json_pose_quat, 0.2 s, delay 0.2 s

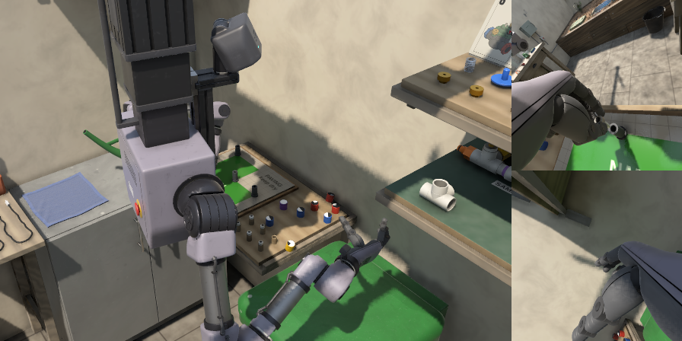R 479 -197 371, 36 91 21, 93 -32 -19, 96, tips 15 -12 123, 26 105 124, 5 106 125, -16 106 122, -40 102 103. L 273 539 136, 0 0 -100, 64 77 0, 8, tips 15 -35 124, 21 -59 125, 5 -57 125, -12 -43 56, -28 -40 51. Base. Camera -276 -1206 1385, 33 76 -57, 92 -40 0
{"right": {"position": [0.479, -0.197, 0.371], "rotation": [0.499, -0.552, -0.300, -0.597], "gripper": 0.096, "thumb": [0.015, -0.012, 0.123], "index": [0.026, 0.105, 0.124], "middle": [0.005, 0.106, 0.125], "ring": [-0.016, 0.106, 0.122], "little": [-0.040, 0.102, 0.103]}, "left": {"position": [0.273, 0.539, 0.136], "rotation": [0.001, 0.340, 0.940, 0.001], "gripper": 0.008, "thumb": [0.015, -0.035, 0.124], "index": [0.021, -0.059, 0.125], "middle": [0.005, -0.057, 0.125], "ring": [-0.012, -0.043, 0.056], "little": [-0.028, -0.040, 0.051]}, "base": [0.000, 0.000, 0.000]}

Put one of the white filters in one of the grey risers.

{"left": {"position": [0.272, 0.537, 0.129], "rotation": [0.002, 0.343, 0.939, 0.000], "gripper": 0.000, "thumb": [0.016, -0.045, 0.121], "index": [0.022, -0.054, 0.124], "middle": [0.005, -0.052, 0.123], "ring": [-0.012, -0.042, 0.056], "little": [-0.027, -0.040, 0.051]}}
